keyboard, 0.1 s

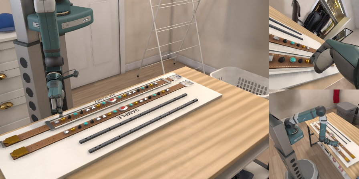R -295 611 934, 11 94 -32, 7 -33 -94, 0, tips 21 44 80, 17 48 125, 6 43 74. Base. Camera 1382, 0 47 88, 100 0 0

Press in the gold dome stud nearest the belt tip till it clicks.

> d1 f4
